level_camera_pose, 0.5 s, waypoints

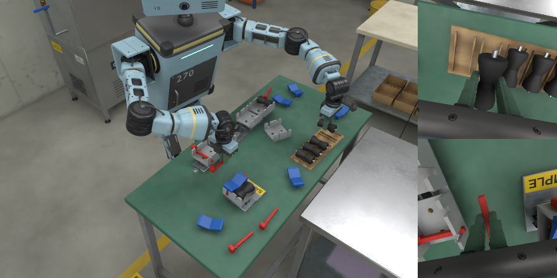R 35 1070 982, 1 100 0, 72 0 -70, 9. L 505 1053 1168, 1 100 0, -70 1 -72, 27. Base. Camera 1150, -2 69 72, 100 3 0
R509767495501600500572500430009 L626763542501600500430501428027 B500500500

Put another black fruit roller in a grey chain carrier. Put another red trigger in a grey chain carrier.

R508759507500600500523500403000 L599757554500600500431500427021
